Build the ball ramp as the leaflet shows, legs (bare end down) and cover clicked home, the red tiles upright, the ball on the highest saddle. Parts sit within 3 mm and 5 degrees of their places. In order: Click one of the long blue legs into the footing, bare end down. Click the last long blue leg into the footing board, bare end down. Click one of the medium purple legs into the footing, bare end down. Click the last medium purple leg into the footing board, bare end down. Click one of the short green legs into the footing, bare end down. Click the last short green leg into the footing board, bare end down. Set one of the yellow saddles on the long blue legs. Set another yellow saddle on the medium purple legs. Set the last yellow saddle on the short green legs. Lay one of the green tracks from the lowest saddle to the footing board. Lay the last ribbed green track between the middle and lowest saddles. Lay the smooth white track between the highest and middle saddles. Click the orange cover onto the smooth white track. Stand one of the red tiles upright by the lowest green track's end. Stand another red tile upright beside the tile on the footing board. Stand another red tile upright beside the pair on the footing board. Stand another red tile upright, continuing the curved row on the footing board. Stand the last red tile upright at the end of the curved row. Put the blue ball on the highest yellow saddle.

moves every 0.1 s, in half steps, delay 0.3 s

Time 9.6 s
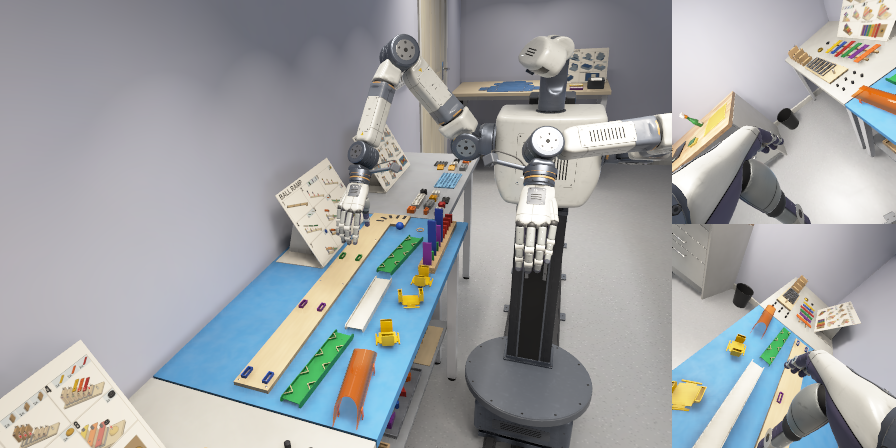C525 R502655561500600500460500408096t515488623i521606624m504606625r487607622l472604602e542543623 L585630468500600500540500592096t515512623i521394624m504394625r487393622l472396602e679579492

hold
R500496500 L500496500
R500484500e500484500 L500484500e500484500
R500468500e498468500 L500466500e500466500
R500452500e502452498 L500452500e500452500
R500442502e510446496 L500444502e500450502
R500446502e508448496 L500446500e500452502
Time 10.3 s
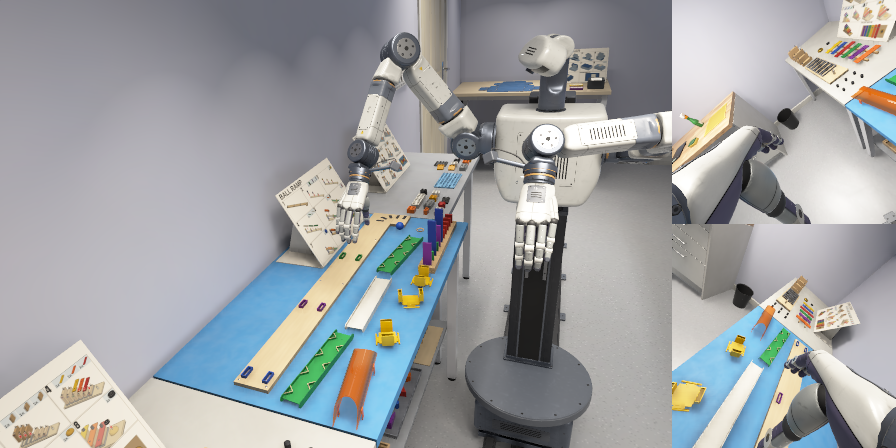C525 R502653561500600500460500408096t515488623i521606624m504606625r487607622l472604602e543542623 L585627468500600500540500592096t515512623i521394624m504394625r487393622l472396602e679578492

R500452500e502454500 L502452500e500454500
R500458500e498456500 L500456500e500456500
R500456498e498456500 L500456500e500456500
R500456500e500456500 L500456500e500456500
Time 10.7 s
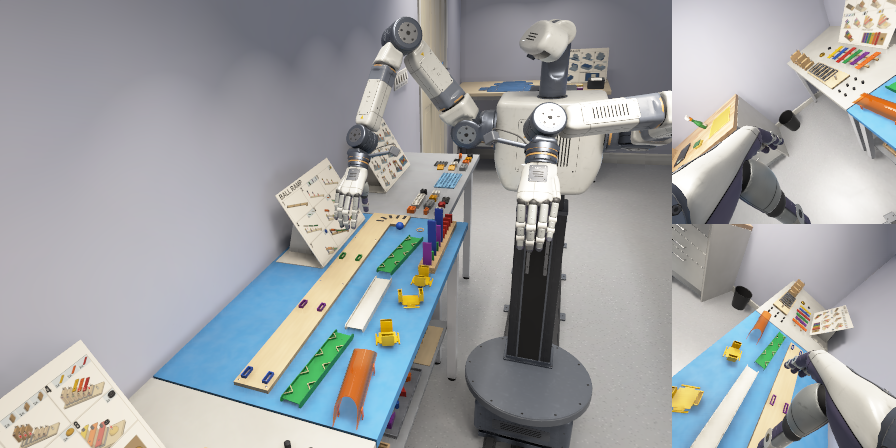C525 R502642561500600500460500408096t515488623i521606624m504606625r487607622l472604602e544531622 L585617468500600500540500592096t515512623i521394624m504394625r487393622l472396602e679568492

R500458500e498456498 L500460500e500456500
R500466500e488464507 L500468500e500460498
R500482500e486480509 L500482500e500474498
hold
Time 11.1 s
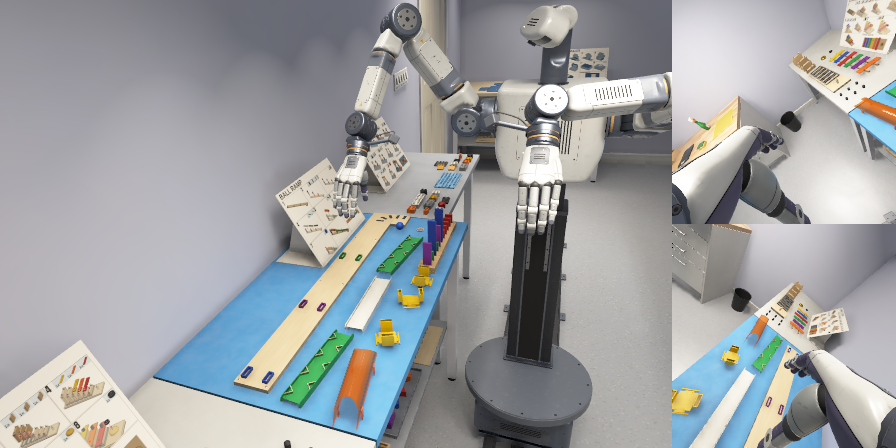C525 R502633561500600500460500408096t515488623i521606624m504606625r487607622l472604602e544522622 L585608468500600500540500592096t515512623i521394624m504394625r487393622l472396602e679559492

hold
hold
hold
hold
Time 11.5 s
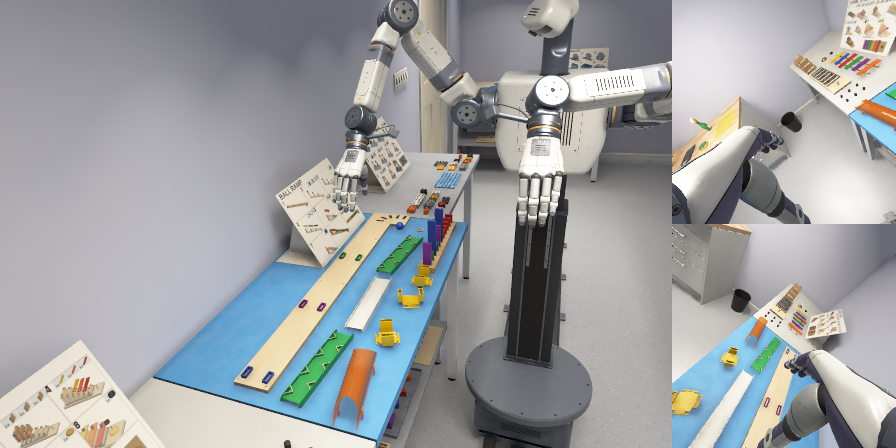C525 R502630561500600500460500408096t515488623i521606624m504606625r487607622l472604602e542518623 L585605468500600500540500592096t515512623i521394624m504394625r487393622l472396602e679554492

B500500499
B501500496
B502500490
B503500483
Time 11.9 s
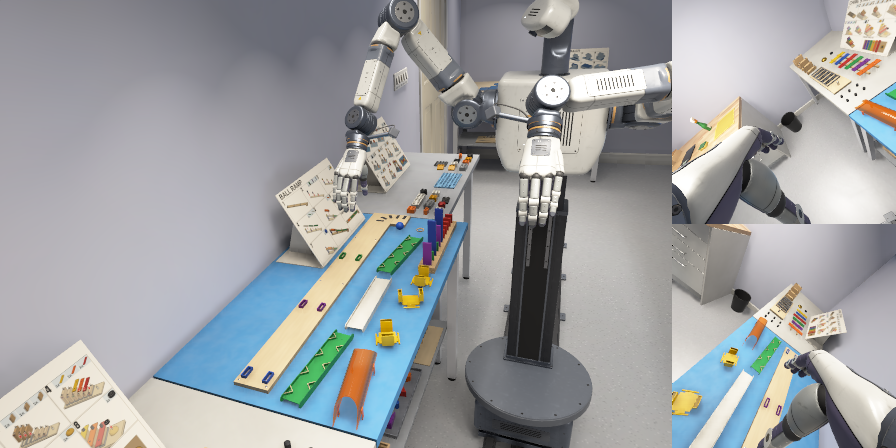C525 R502630561500600500460500408096t515488623i521606624m504606625r487607622l472604602e542518623 L585604468500600500540500592096t515512623i521394624m504394625r487393622l472396602e679554492

B505500477
B506500471
B508500465
B509501459
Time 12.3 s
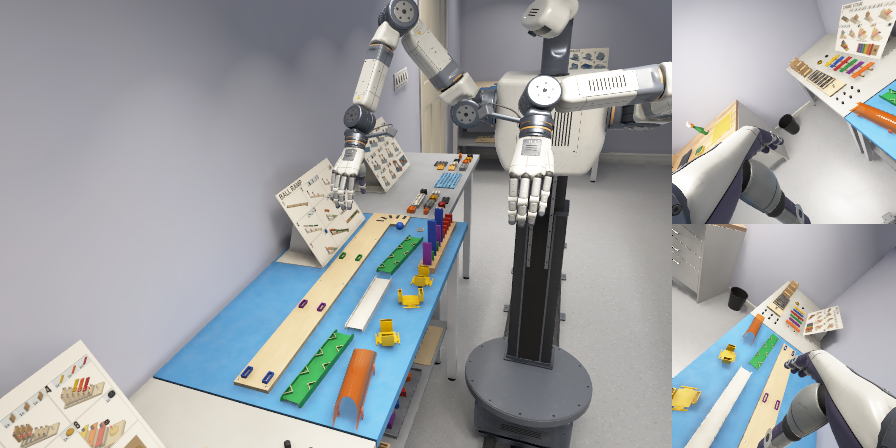C525 R500630566500600500457500410096t515488623i521606624m504606625r487607622l472604602e542518626 L579604470500600500543500590096t515512623i521394624m504394625r487393622l472396602e675554491

B510501454
B512501448
B514502443
L498500500 B515503439
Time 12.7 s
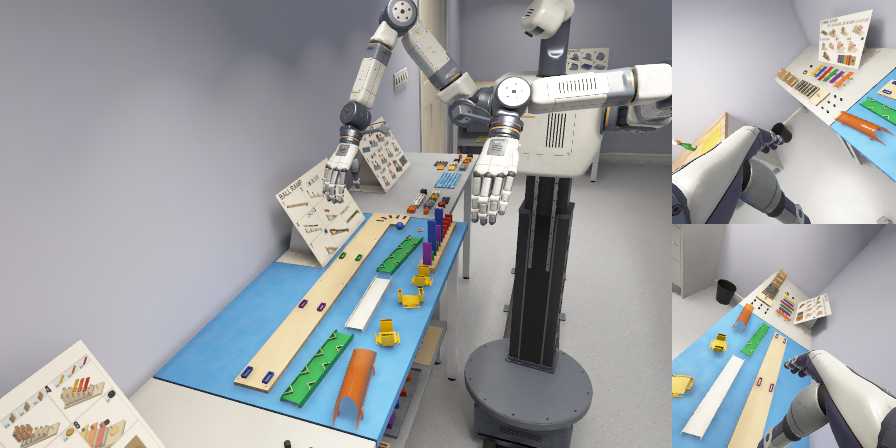C525 R495630579500600500447500415096t515488623i521606624m504606625r487607622l472604602e543518634 L563604475500600500553500585096t515512623i521394624m504394625r487393622l472396602e662554486

B516504435
B518506431
B519507427
B520508424
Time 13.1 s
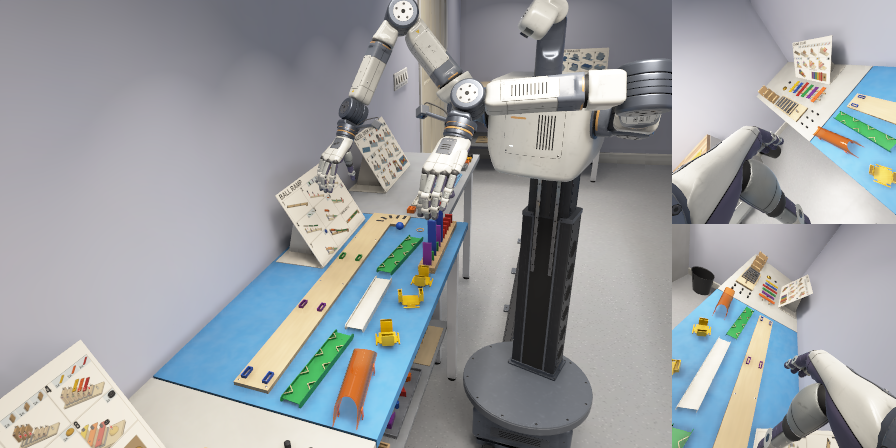C525 R490630601500600500433500426096t515488623i521606624m504606625r487607622l472604602e547518646 L540604487500600500567500574096t515512623i521394624m504394625r487393622l472396602e640554480

B521510421
B522512418
B522514416
B521516415
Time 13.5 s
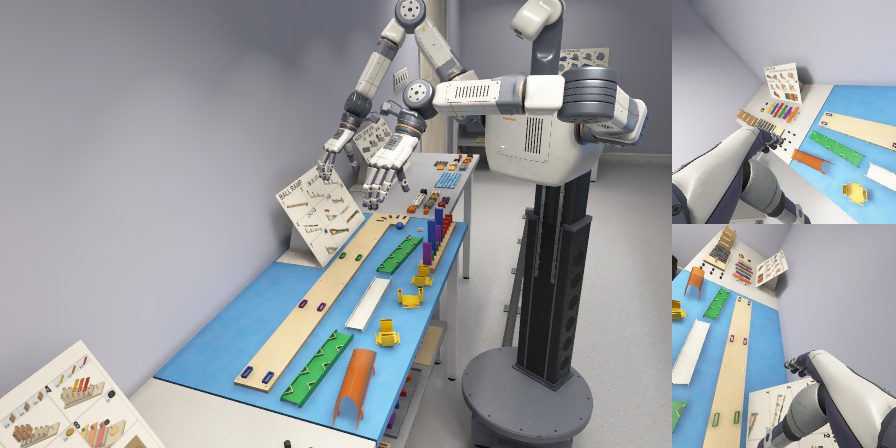C525 R491630627500600500419500442096t515488623i521606624m504606625r487607622l472604602e556518658 L515604504500600500581500558096t515512623i521394624m504394625r487393622l472396602e611554477

B521517413
B520518413
B518520413
B517521413
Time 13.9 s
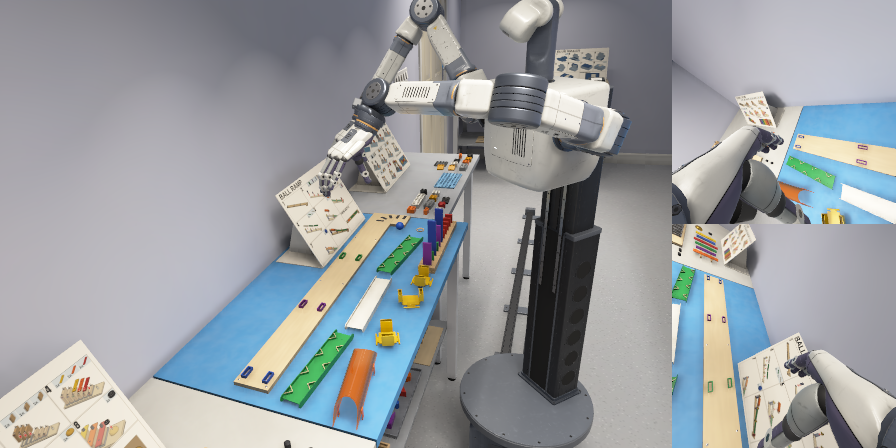C525 R501630653500600500407500464096t515488623i521606624m504606625r487607622l472604602e571518668 L493605529500600500593500536096t515512623i521394624m504394625r487393622l472396602e580554478

B516522414
B514523416
B512522418
B510522418
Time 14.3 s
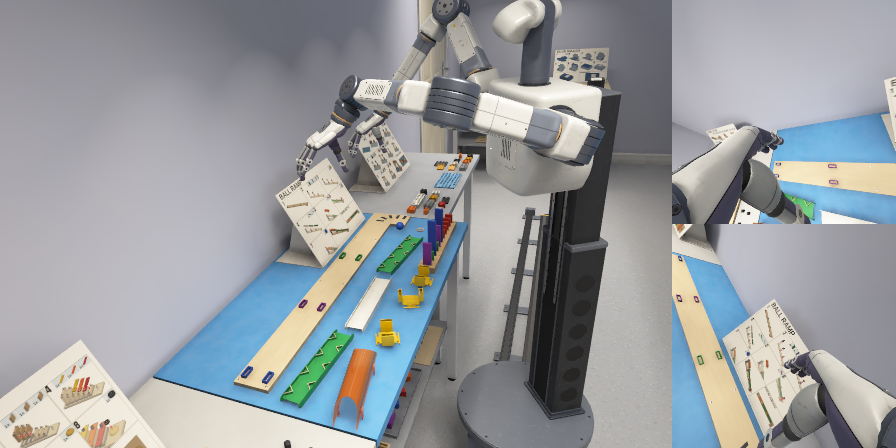C525 R520630676500600500401500490096t515488623i521606624m504606625r487607622l472604602e591518672 L480604558500600500599500511096t515512623i521394624m504394625r487393622l472396602e551554487

B508522422
B507521425
B505519429
B503518431
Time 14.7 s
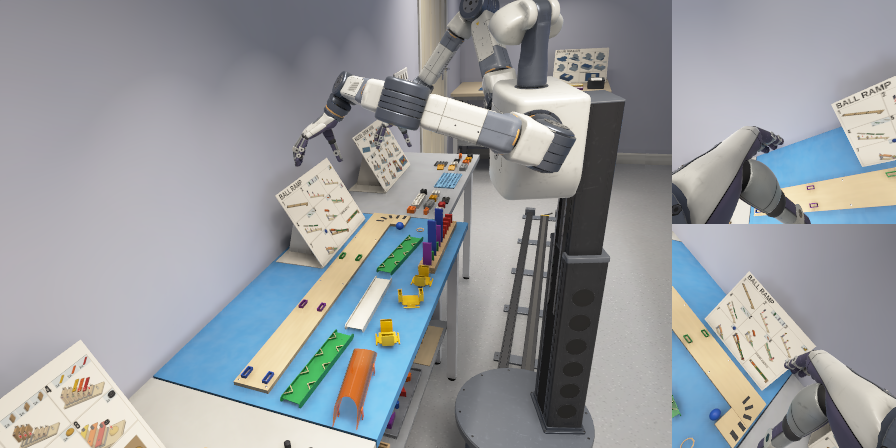C525 R545630691500600500401500514096t515488623i521606624m504606625r487607622l472604602e613518669 L477605586500600500599500486096t515512623i521394624m504394625r487393622l472396602e528554500

B502517435
B502515440
B501514445
B500512451
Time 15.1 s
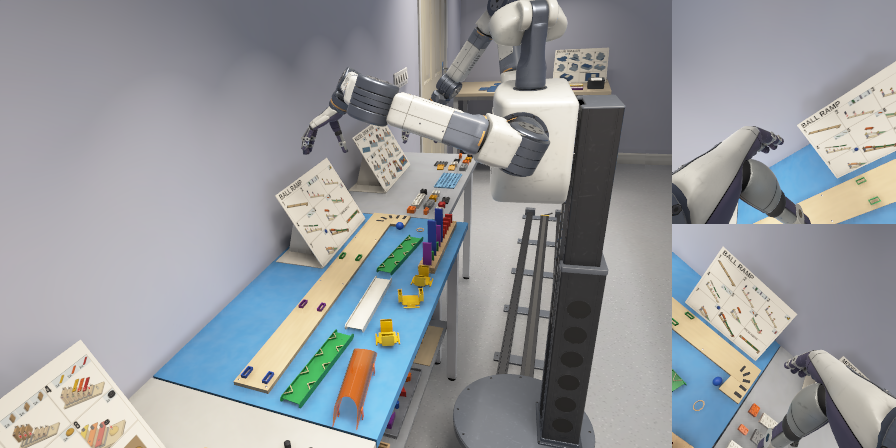C525 R571630698500600500406500535096t515488623i521606624m504606625r487607622l472604602e633518663 L483604609500600500594500466096t515512623i521394624m504394625r487393622l472396602e514554515

B500510456
B499509461
B499507466
B499506472
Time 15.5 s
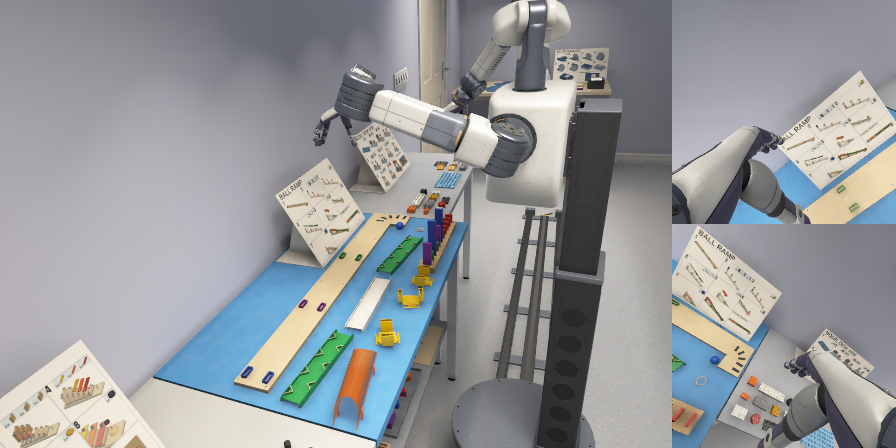C525 R593630700500600500413500549096t515488623i521606624m504606625r487607622l472604602e649518654 L492604626500600500587500451096t515512623i521394624m504394625r487393622l472396602e507554529

B499504478
B500503485
B500502491
hold
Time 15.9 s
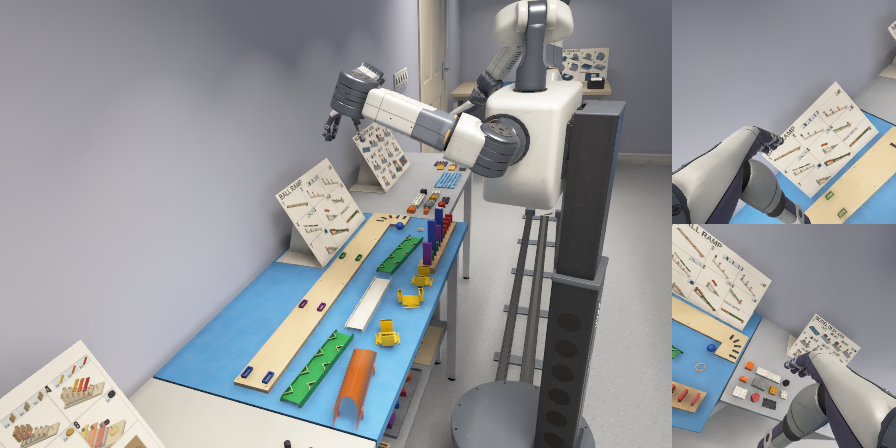C525 R606630699500600500418500557096t515488623i521606624m504606625r487607622l472604602e659518648 L499604636500600500582500443096t515512623i521394624m504394625r487393622l472396602e504554538

hold
hold
E509500
E529500
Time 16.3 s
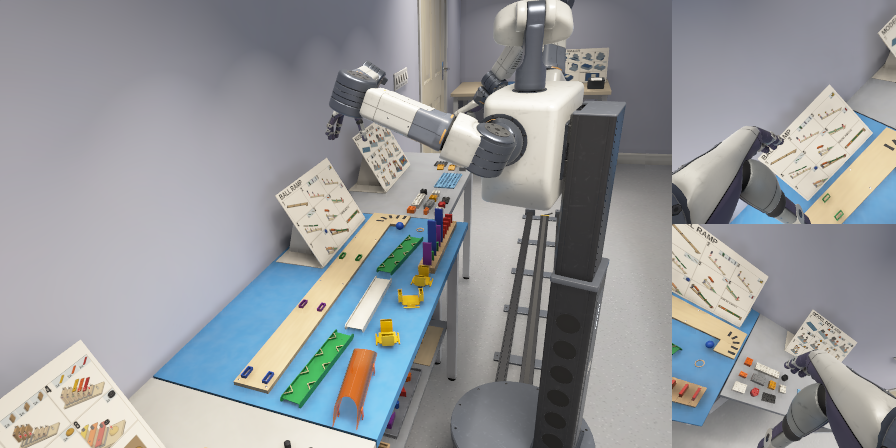C525 R609630699500600500419500559096t515488623i521606624m504606625r487607622l472604602e661518646 L501604638500600500581500441096t515512623i521394624m504394625r487393622l472396602e504554541

E559501
E590501
E618502
E640502
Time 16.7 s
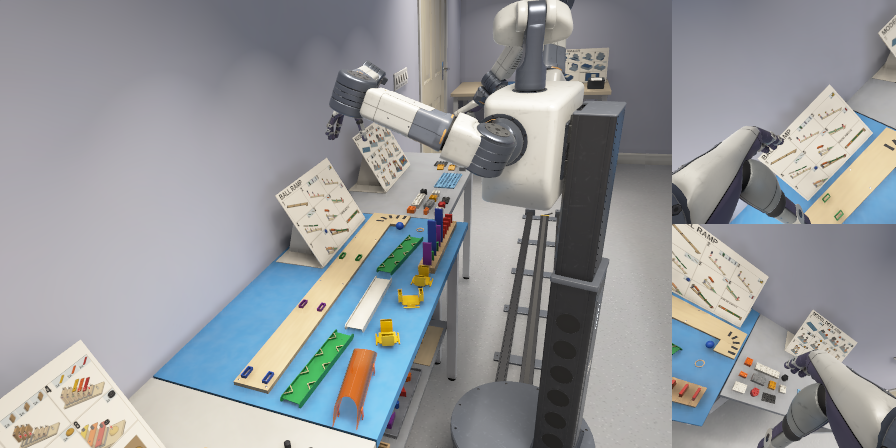C525 R609630699500600500419500559096t515488623i521606624m504606625r487607622l472604602e661518646 L501604638500600500581500441096t515512623i521394624m504394625r487393622l472396602e504554541

E655502
E662502
E659502
E646502
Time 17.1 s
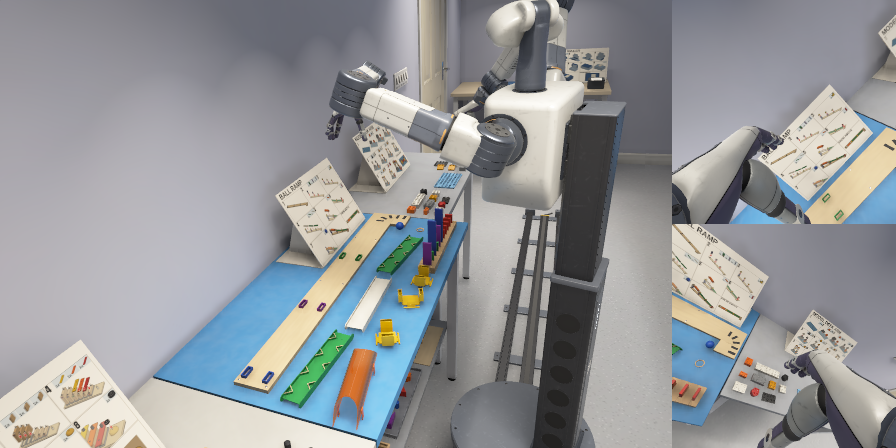C525 R609630699500600500419500559096t515488623i521606624m504606625r487607622l472604602e661518646 L501604638500600500581500441096t515512623i521394624m504394625r487393622l472396602e504554541

E626502
E598501
E565501
hold
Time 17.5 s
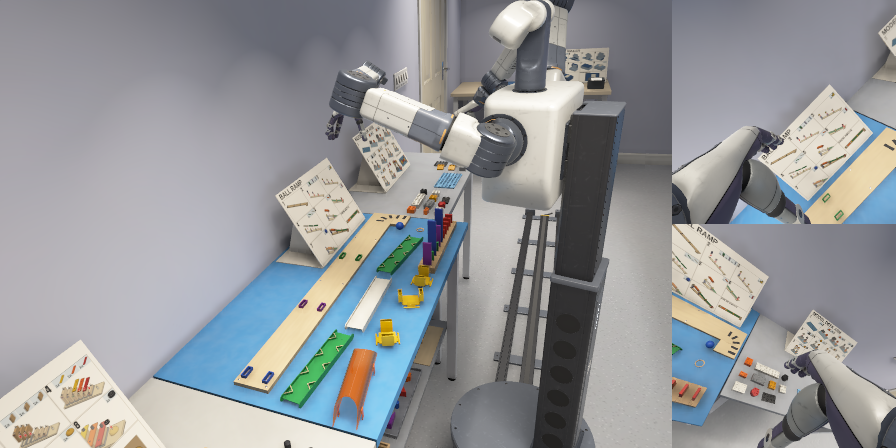C525 R609630699500600500419500559096t515488623i521606624m504606625r487607622l472604602e661518646 L501604638500600500581500441096t515512623i521394624m504394625r487393622l472396602e504554541

hold
hold
hold
hold
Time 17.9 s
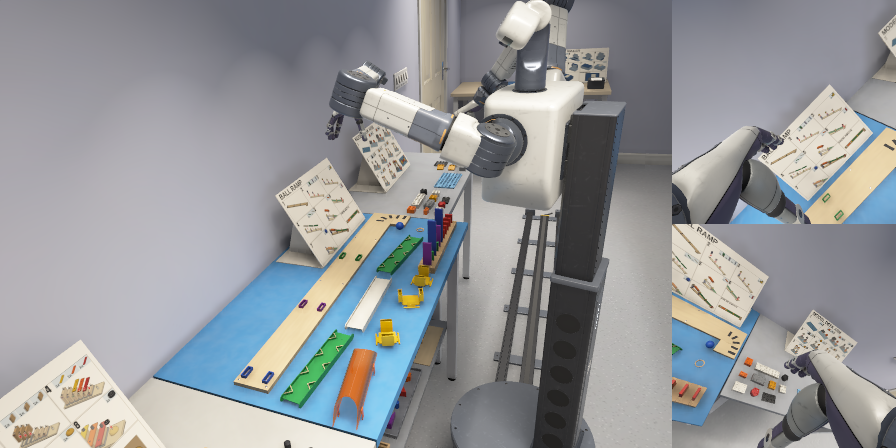C525 R609630699500600500419500559096t515488623i521606624m504606625r487607622l472604602e661518646 L501604638500600500581500441096t515512623i521394624m504394625r487393622l472396602e504554541

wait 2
Lm500501500
Li498500500m500515500r500508501l500501501
Li496500500m500547485r500538496l502520507
Li495500500m501555465r502563471l505552498
Lm502541453r502553450l507562471
Li498500500m502517465r502526452l505541452
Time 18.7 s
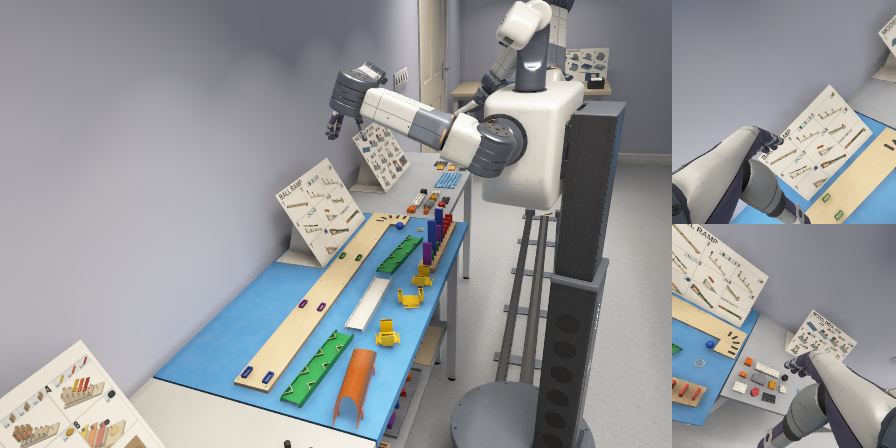C525 R609630699500600500419500559096t515488623i521606624m504606625r487607622l472604602e661518646 L501604638500600500581500441096t515512623i521394624m504398625r487395622l472396602e504554541

Lm501505483r501505473l502514462
Ll500500483
hold
L508502498t500489501i500511501m500500499r500499499l501499498
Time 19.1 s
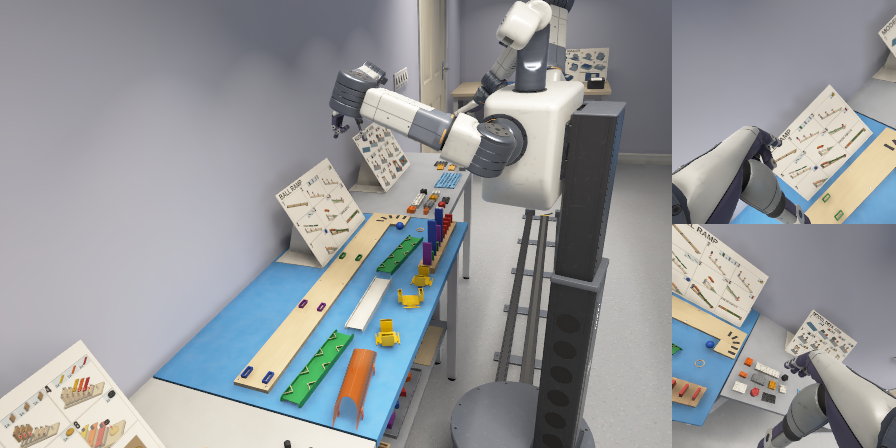C525 R609630699500600500419500559096t515488623i521606624m504606625r487607622l472604602e661518646 L501604638500600500581500441072t515512623i516396624m506455580r489460576l479462578e504554541

L522508491500498500500
L541522483500496500500t500486501i500513501
L557540476500494500500t500488500i500513500l500500499
L570558469500492500500t500487500i500513500
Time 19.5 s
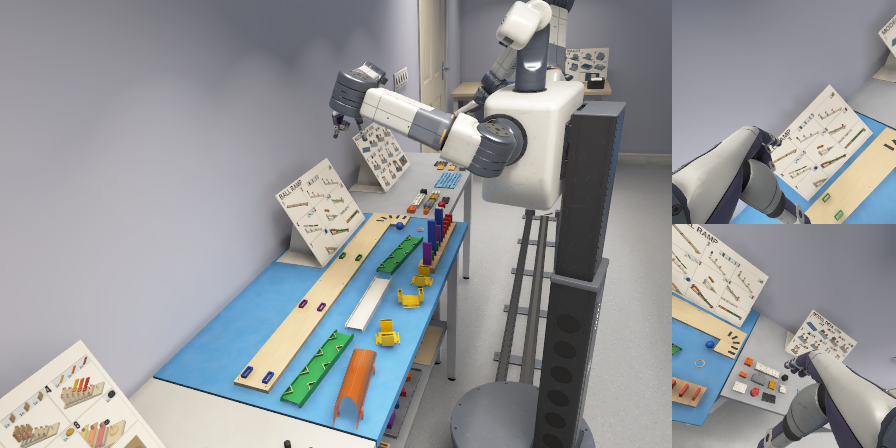C525 R609630699500600500419500559096t515488623i521606624m504606625r487607622l472604602e661518646 L501605638500600500581500441068t515510624i515398625m506456575r490460567l479462561e504554541

L580570466500492500500t500487500i500512500
L581576466500492500500t500499500i500501500
L580576468500492500500t500491499i500510499m500500499r500500498l500500499
L581578466497492499500t500498500i500504500m500501500r500500499l501500500
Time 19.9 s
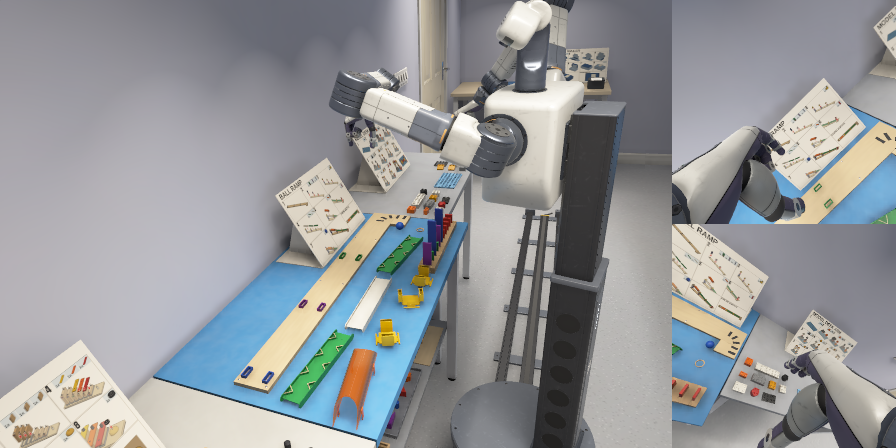C525 R609630699500600500419500559096t515488623i521606624m504606625r487607622l472604602e661518646 L512612633500600500583500444041t515493624i516416625m506456574r490460566l479461560e504554541

L580578466497492499500t500497500m500500501
L580580466500492500500t500497500i500504500m500500501
L578580469500492500500t501483497i501517496m500500498r500500498l500500498
L578580469500494500500t500495499i500505499m500500499r500500501l499500500
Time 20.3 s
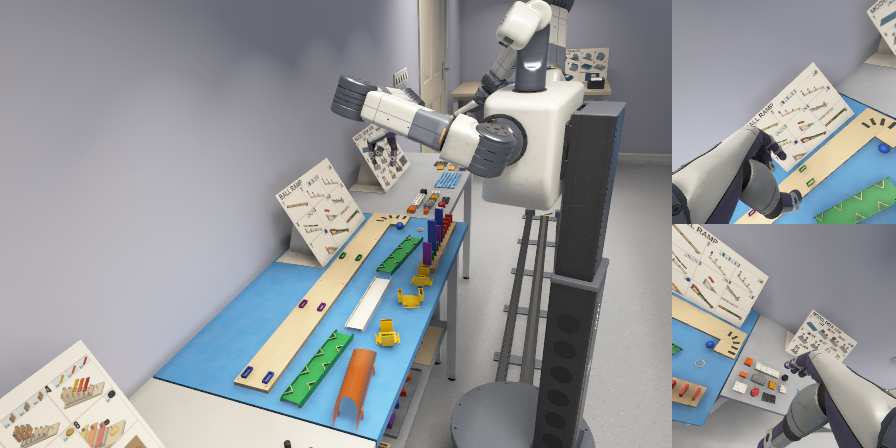C525 R609630699500600500419500559096t515488623i521606624m504606625r487607622l472604602e661518646 L528627626500600501586500449028t515484624i515425625m506457574r490460565l479461559e505558546

L578582469500494500500t499503501i499494501r500500501l500500501
L574582468500492500500m500500501e526568555
L570582469497492499500t500505501e518606545
Re502500499 L563576474497494499500e513628529
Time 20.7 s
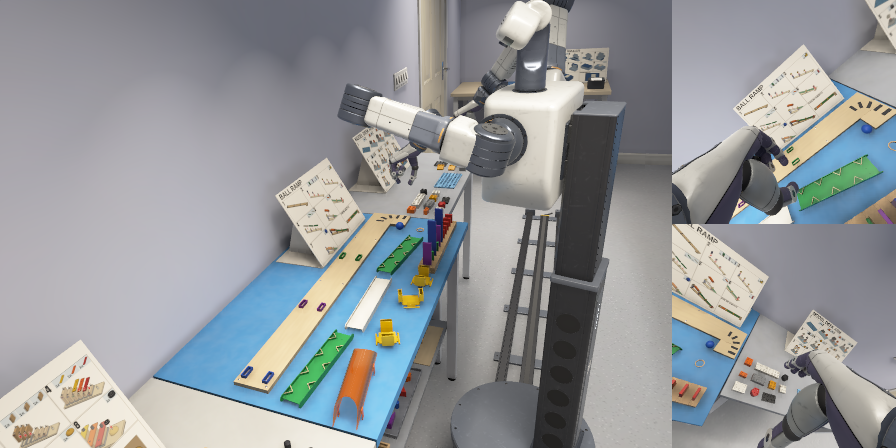C525 R609630699500600500419500559096t515488623i521606624m504606625r487607622l472604602e661518646 L544643620500600501589500454012t516474623i516436623m506457573r490460565l479461558e509565556

L550566480500496500500e514624517
L533554485e511606503
L516542491500498500500e506584492
L505528496e501554489
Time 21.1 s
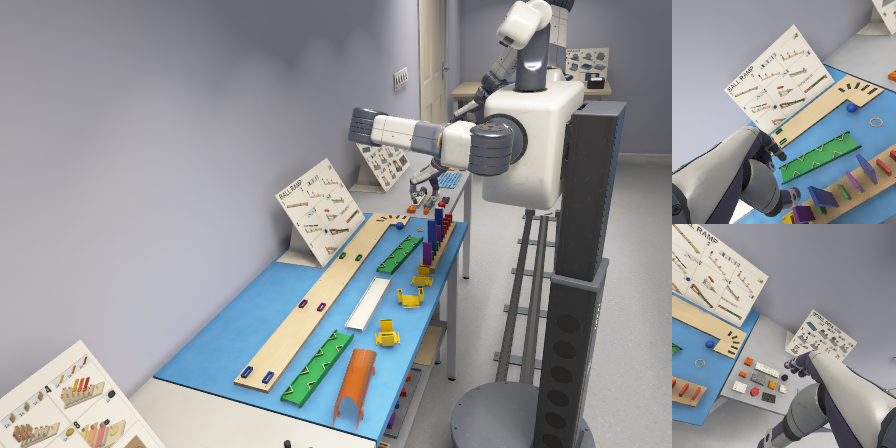C525 R610630699500600500419500559096t515488623i521606624m504606625r487607622l472604602e661518646 L558659614500600500591500458026t515482625i515425625m506457574r490460566l479461560e513584566

L500514500
hold
hold
L500500500
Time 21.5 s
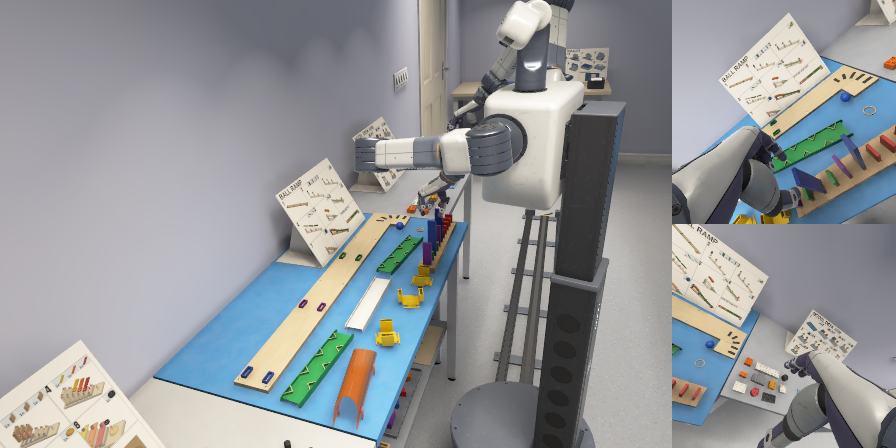C525 R609630699500600500419500559096t515488623i521606624m504606625r487607622l472604602e661518646 L563668612500600500591500460026t515482624i515425625m506457574r490460566l479461560e514601565

hold
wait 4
L502516499t500496500i500503500e502526493
L502532499t500491499i501508499m500500498r500500498l500500498e504550486
L501540497t500496500i500504500m500499500r500500499l500500499e502560480
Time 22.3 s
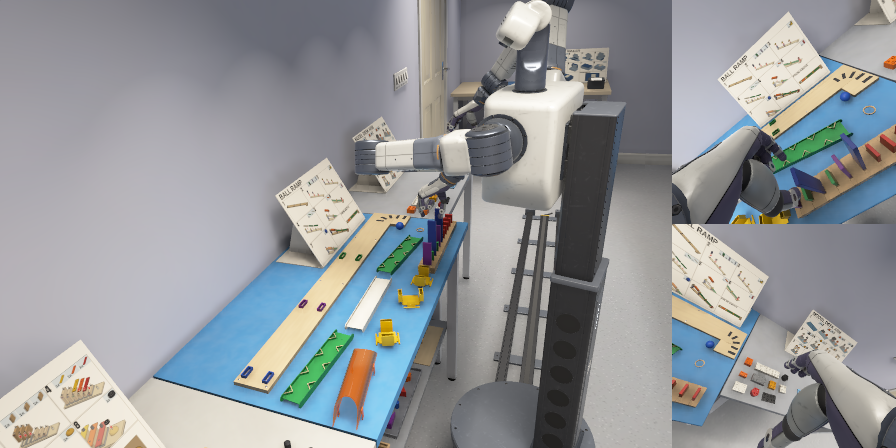C525 R609630699500600500419500559096t515488623i521606624m504606625r487607622l472604602e661518646 L562669612500600500591500460026t515482624i515425625m506457574r490460566l479461560e514602565

L500534500t500501500i500499500r500500501l500500501e502554480
L500520500t500503500i500497500r500500501l500500501e502534487
Lt500502500m500500501
hold
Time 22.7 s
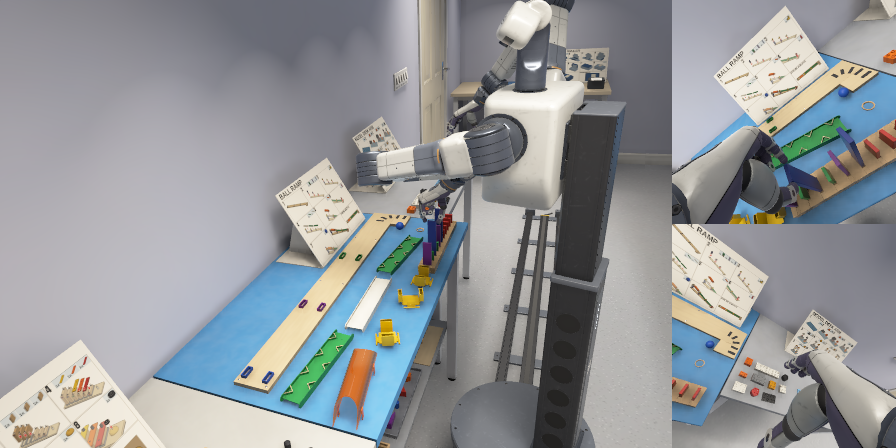C525 R609630699500600500419500559096t515488623i521606624m504606625r487607622l472604602e661518646 L563675612500600500591500459018t515476624i515430625m506457573r490460565l479461559e515609563

Lt500495500i500503500
hold
Li500503500
Lt500496500i500503500
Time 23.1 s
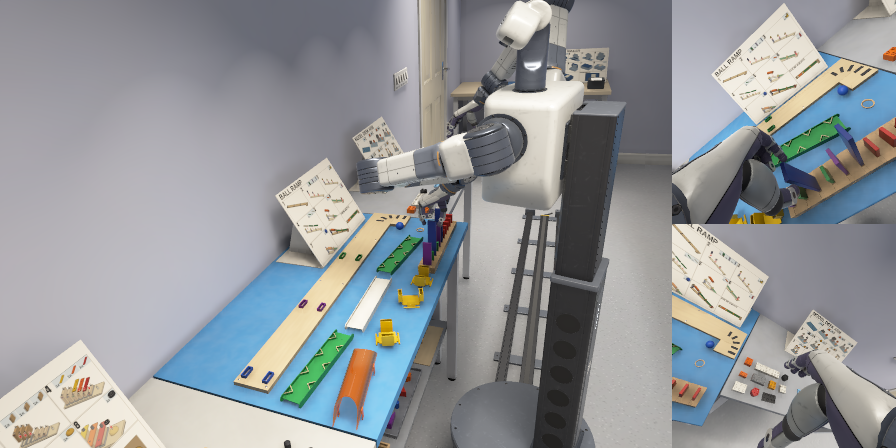C525 R610630699500600500419500559096t515488623i521606624m504606625r487607622l472604602e661518646 L563676612500600500591500460021t515478624i516428625m506456574r490460566l478461560e515614561

Li500503500
L500500500t500497500i499503500
Lt500499500i500501500
Lt501493498i501507498m500500498r500500498l501500498
Lt501487496i502513496m500500497r500500497
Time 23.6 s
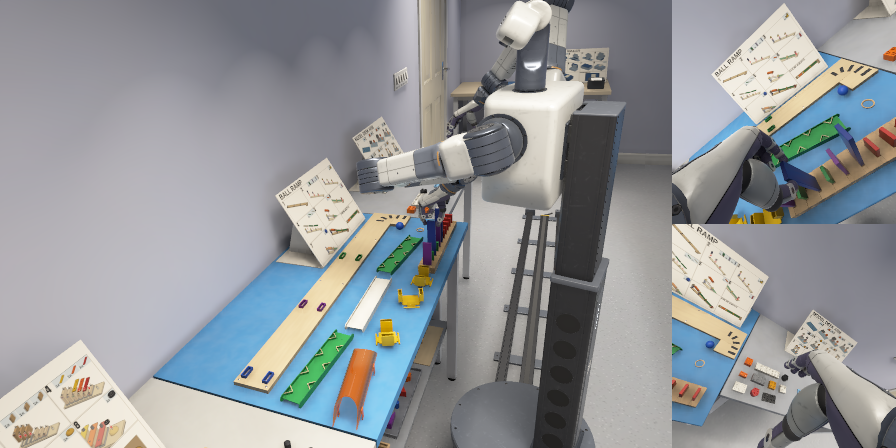C525 R609630699500600500419500559096t515488623i521606624m504606625r487607622l472604602e661518646 L563676612500600500591500460014t515473624i516431625m506456574r490460566l478461560e515614561

Lt501486496i502514496m500500497r500500497l501500497
Lt501486496m500500497r500500497
Lm500500497r500500497l501500497
Lm500500497r500500497
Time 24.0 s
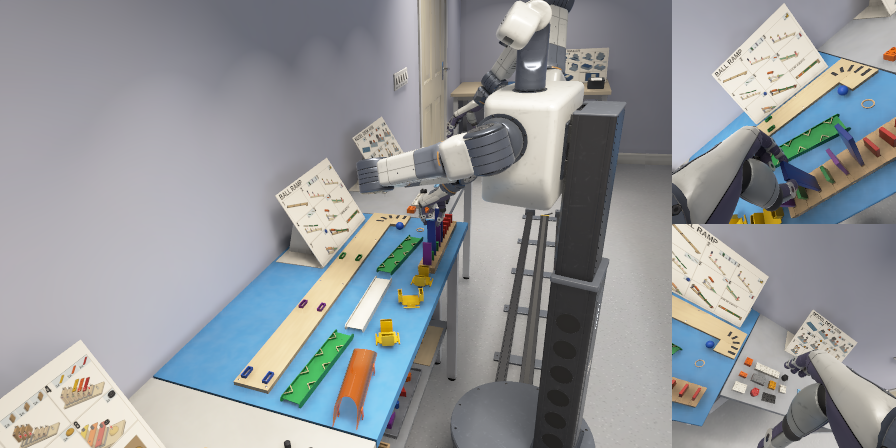C525 R609630699500600500419500559096t515488623i521606624m504606625r487607622l472604602e661518646 L563676612500600500591500460012t515471624i516433625m506456573r490460564l479461558e515614561

Lm500500497r500500497l500500498
Lm500500497r500500497l500500498
hold
Lm500500497r500499498l500499498
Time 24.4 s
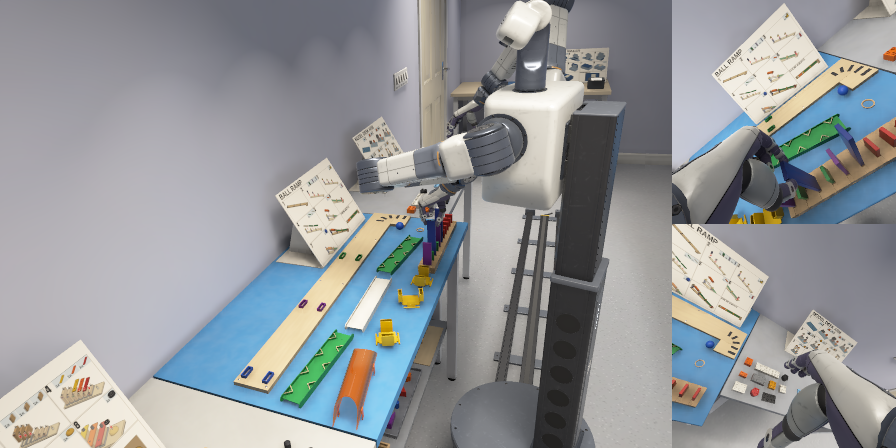C525 R609630699500600500419500559096t515488623i521606624m504606625r487607622l472604602e661518646 L563676612500600500591500460011t515471624i516433625m506456569r490460561l479461555e515614561

L500492500
L500482500
L500478500m500499498r499499499l500499499
L500480500
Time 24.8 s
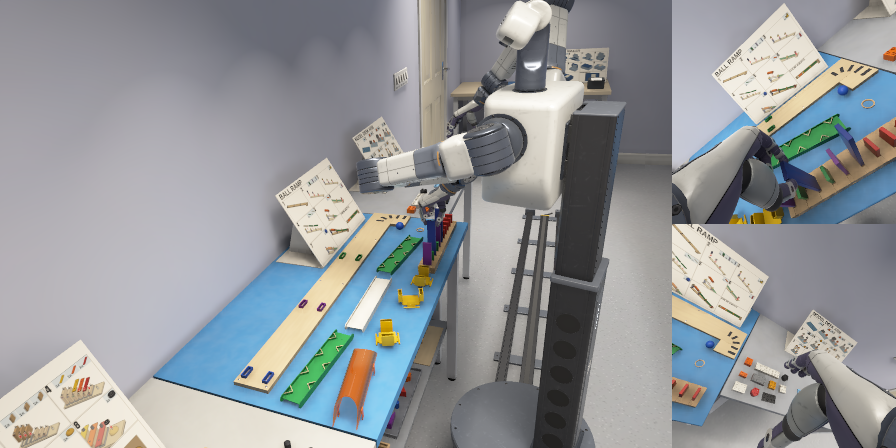C525 R609630699500600500419500559096t515488623i521606624m504606625r487607622l472604602e661518646 L563676612500600500591500460011t515471624i516433625m506456565r490460558l479460552e515614561

L500486500
Lr500499499l500499499
hold
hold
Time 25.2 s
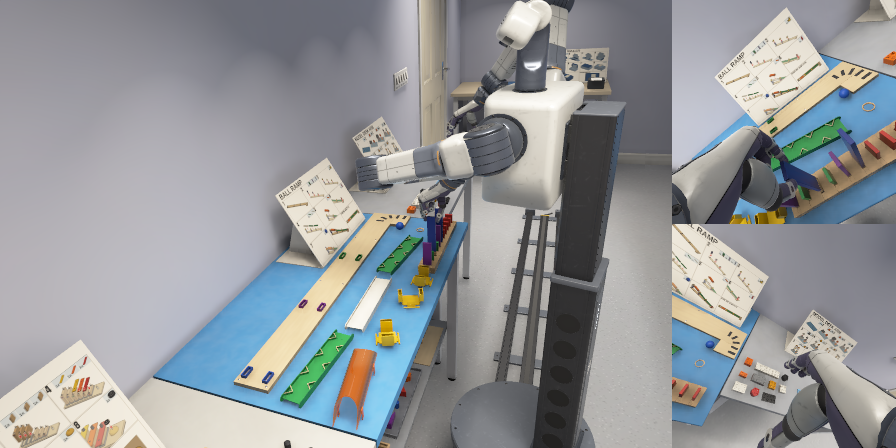C525 R609630699500600500419500559096t515488623i521606624m504606625r487607622l472604602e661518646 L563672612500600500591500460012t515471624i516433625m506455563r490459557l478459551e515612562

L500486500
L498468501
L489444499e487448506
L480430496500498500500e478416505
L458424486500492500500e468386493
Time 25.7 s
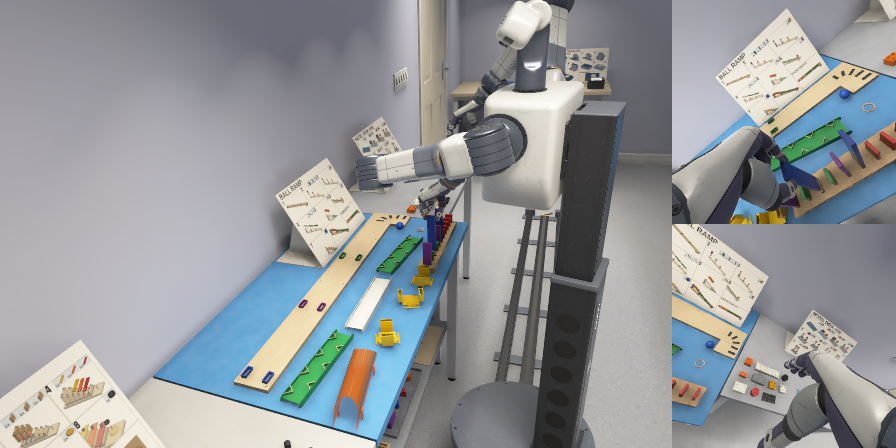C525 R609630699500600500419500559096t515488623i521606624m504606625r487607622l472604602e661518646 L563671612500600500591500460012t515471624i516433625m506455563r490458556l478458551e514611562

L437432472500482500500e463376476
L418448455500472500500e458392453
L411466444500464500500e460414441
L409480439498460501500e460446433
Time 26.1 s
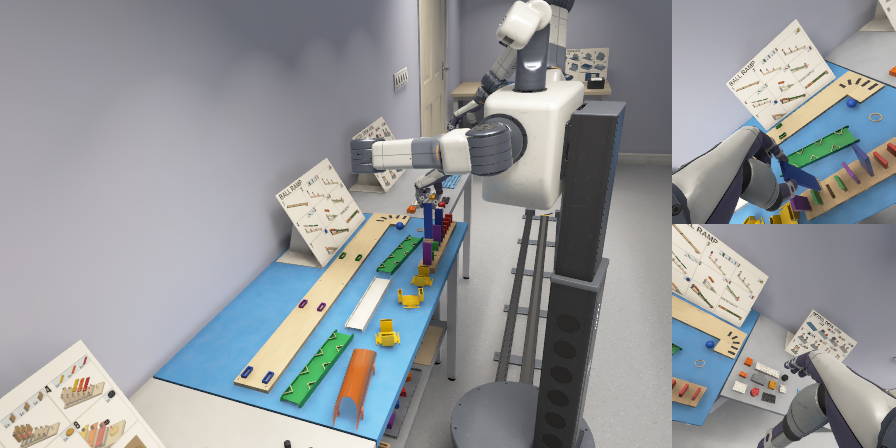C525 R609630699500600500419500559096t515488623i521606624m504606625r487607622l472604602e661518646 L559658611500600500592500461012t515471624i516433625m506455563r490458556l478458551e510596562

L415490437498458501500e467456435
L419496436498458501500e474444437
L419498436500458500500e480442437
L418500434500458500500e477464428
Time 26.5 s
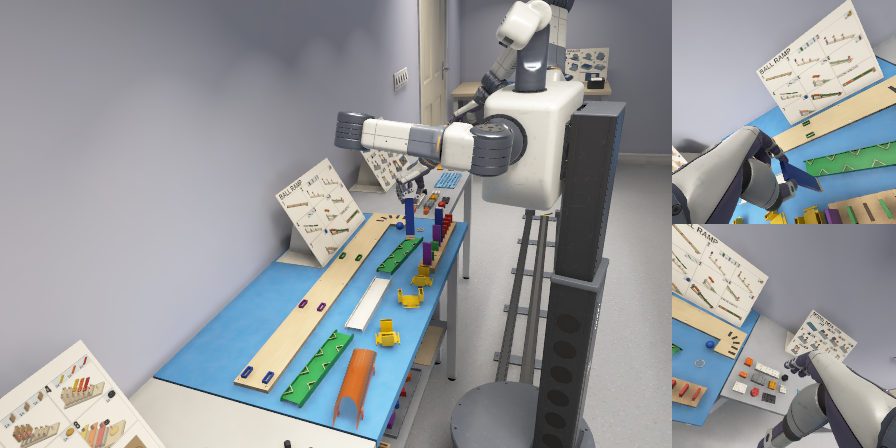C525 R609630699500600500419500559096t515488623i521606624m504606625r487607622l472604602e661518646 L541650600500600501599500483012t515471624i516433625m506455563r490458556l478458551e502578551

L419504431500458500500
L418506427498460501500
L415508424498458501500
L414508422498458501500
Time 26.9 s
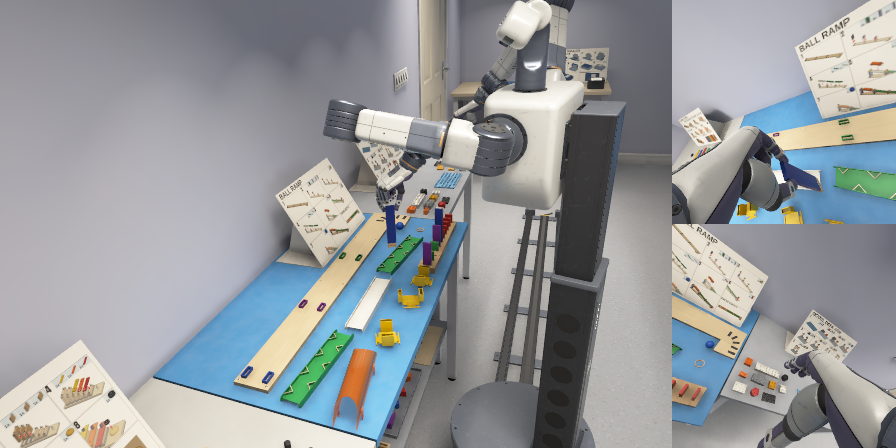C525 R610630699500600500419500559096t515488623i521606624m504606625r487607622l472604602e661518646 L525650587500600501599500513012t515471624i516433625m506455563r490458556l478458551e497569537

L414510420500460500500
L413510418500462500500
L415510416500462500500
L415512418499464503500
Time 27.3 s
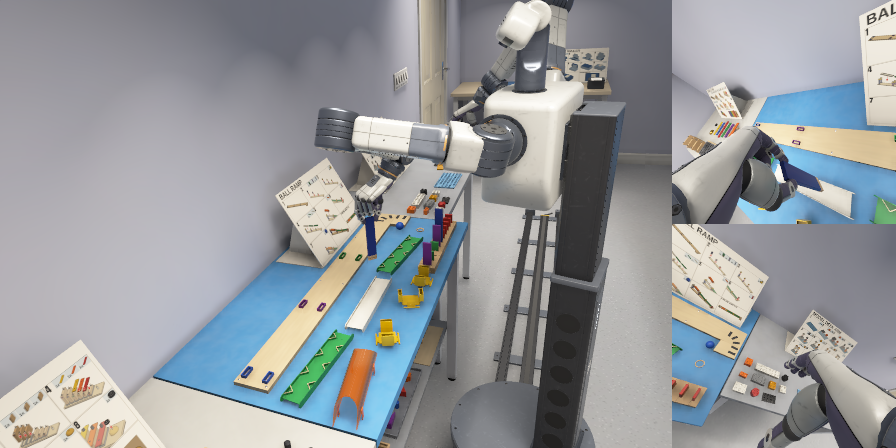C525 R609630699500600500419500559096t515488623i521606624m504606625r487607622l472604602e661518646 L508652572500600500591500541012t515471624i516433625m506455563r490458556l478458551e492570519

L415514416499466503500
L415514416498470501500
L417514417500472500500
L416514415500474500500
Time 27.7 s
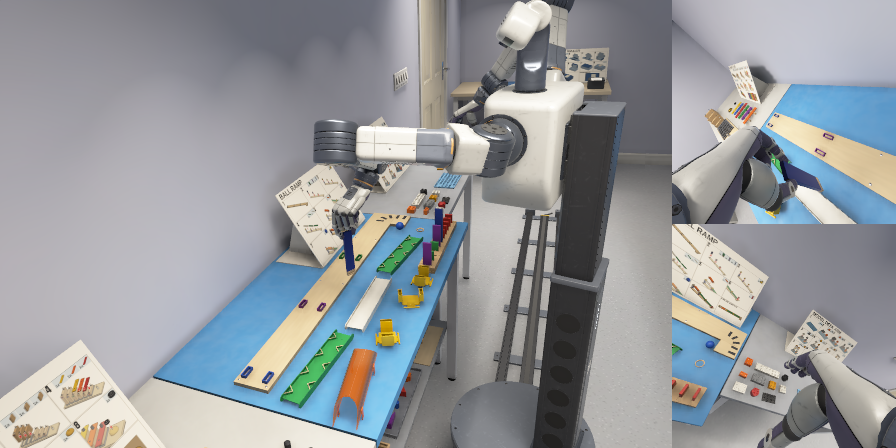C525 R609630699500600500419500559096t515488623i521606624m504606625r487607622l472604602e661518646 L491654556500600500577500563012t515471624i516433625m506455563r490458556l478458551e492572499

L418514415501476502500
L418516415499478503500
L418516415498480501500
L418516415498482501500t502486496r500499500
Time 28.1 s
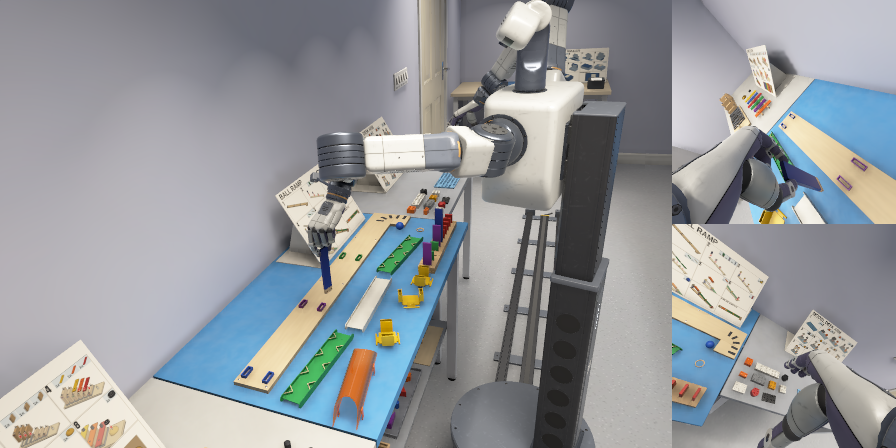C525 R609630699500600500419500559096t515488623i521606624m504606625r487607622l472604602e661518646 L474657539500600500563500578012t515471624i516433625m506455563r490458556l478458551e494575483

L418516415501484502500
L420518414501486502500
L420518412501488502500
L420520412500490500500
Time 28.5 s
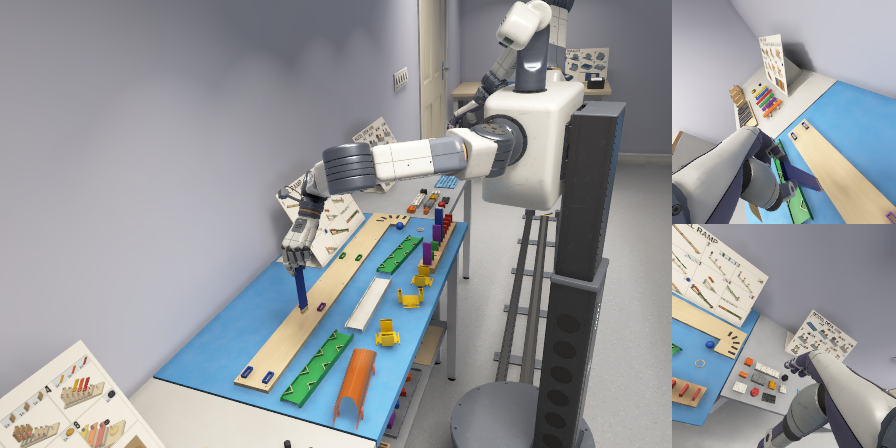C525 R609630699500600500419500559096t515488623i521606624m504606625r487607622l472604602e661518646 L457660521500600500551500586012t515471624i516433625m506455563r490458556l478458551e498578473

L420520414498492501500
L423520417
L430520424501498502500
L443520438501498502500
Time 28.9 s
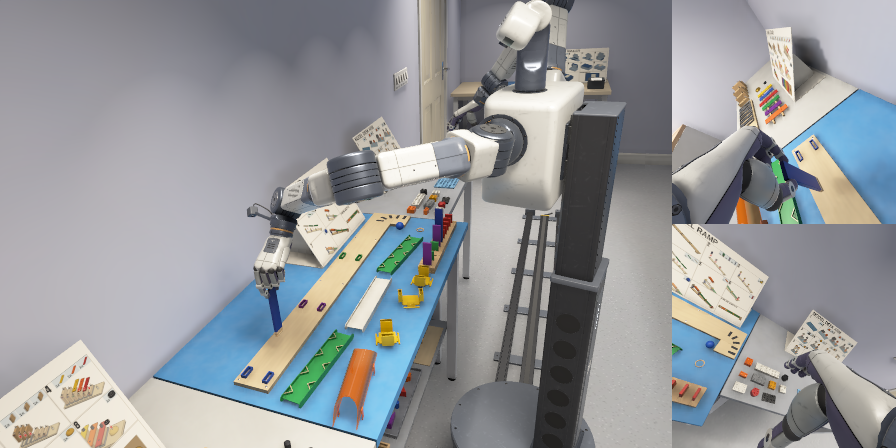C525 R609630699500600500419500559096t515488623i521606624m504606625r487607622l472604602e661518646 L441664503500600500543500590012t516471624i516433625m506455563r490457556l478458551e500581468

L456518453
L475520474
L488524487
hold
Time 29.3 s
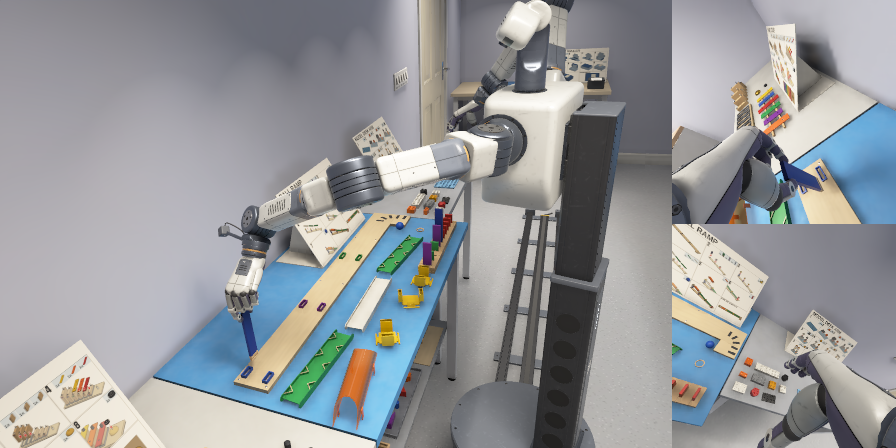C525 R609630699500600500419500559096t515488623i521606624m504606625r487607622l472604602e661518646 L427668488501600500541500591012t516471624i516433625m506455563r490457556l478458551e500584469

L500506500
hold
hold
hold
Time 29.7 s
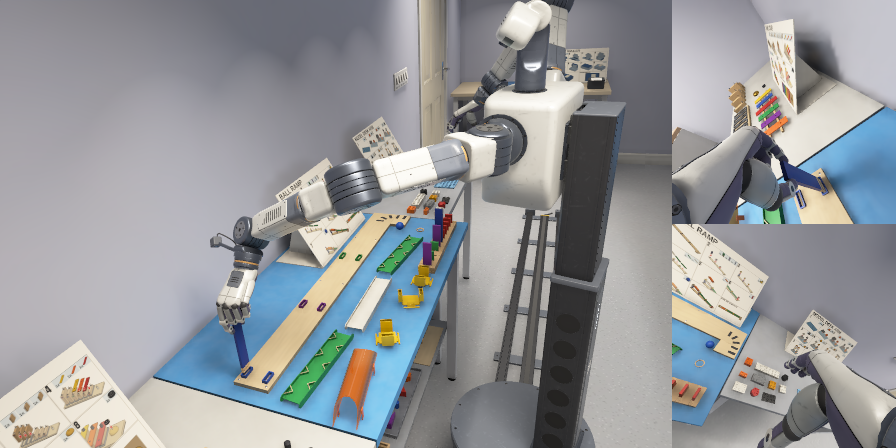C525 R609630699500600500419500559096t515488623i521606624m504606625r487607622l472604602e661518646 L423672484500600500541500591012t516471624i516433625m506455563r490457556l478458551e499587471

hold
hold
hold
hold
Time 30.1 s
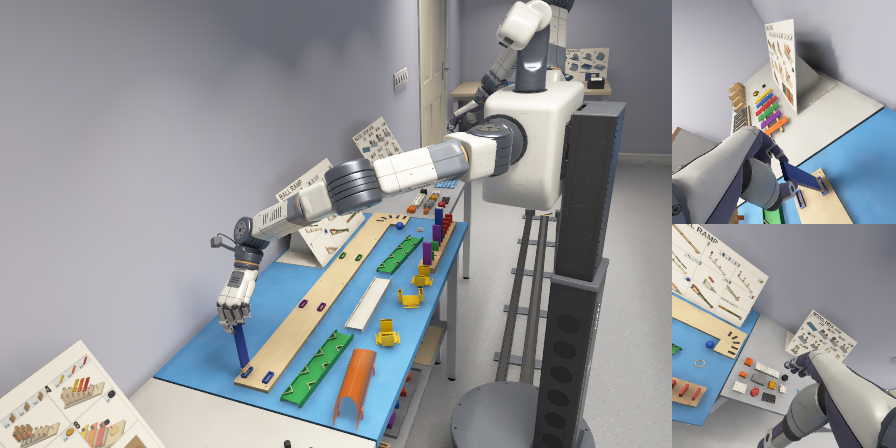C525 R609630699500600500419500559096t515488623i521606624m504606625r487607622l472604602e661518646 L423672484500600500541500591012t516471624i516433625m506455563r490457556l478458551e499586471

L499500503
hold
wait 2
L501502502500498500500
L501504504498496501500
